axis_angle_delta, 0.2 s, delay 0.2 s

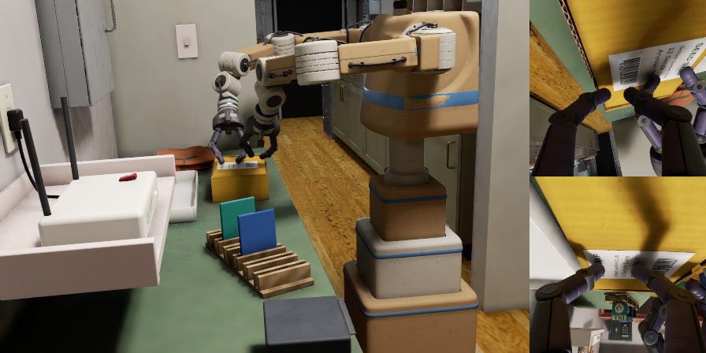R 510 -15 89, 3 58 -81, -100 3 -2, 30, tips 0 -23 146, 0 23 146. L 433 6 102, 15 -58 -80, 98 -3 21, 14, tips 0 15 146, 0 -15 147. Base. Camera 504 1605 484, -5 -96 -27, -100 7 -6

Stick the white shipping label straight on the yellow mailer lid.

right position: -1.1 0.3 1.5; rotation: -0.36 -0.93 0.01 1.0; gripper: 3.6; thumb: 0.0 -0.5 0.1; index: 0.0 0.1 0.1
left position: -0.9 5.6 4.3; rotation: 0.54 -0.84 0.04 1.9; gripper: 1.4; thumb: 0.0 0.0 0.0; index: 0.0 0.0 0.0
base: 0.0 0.0 0.0
